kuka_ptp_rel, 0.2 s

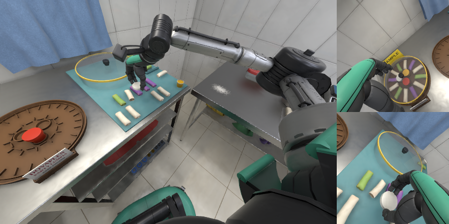R joints 102 53 -83 114 67 -69 45, 550 -110 100, -1 0 -100, 94 34 -1, 39, tips 15 19 124, 24 73 126, 7 72 125, -10 41 60, -21 41 54. L joints 120 108 -57 119 91 -102 27, 334 482 299, 0 0 -100, -94 -33 0, 96, tips 15 12 123, 21 -106 124, 4 -106 125, -13 -107 122, -28 -104 102. Torso joints 154. Base. Head -26 38. Camera 178 -35 387, 53 -35 -77, -43 -90 11

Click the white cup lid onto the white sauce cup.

R: PTP_REL {A1 0.04, A2 0.18, A3 0.05, A4 0.26, A5 -0.01, A6 -0.04, A7 0.09}
R: GRIP(23.7)
L: PTP_REL {A1 0.10, A2 0.11, A3 0.13, A4 0.12, A5 0.11, A6 -0.12, A7 0.01}
SET_base({forward 16.1, left -24.8, turn_left 3.75})
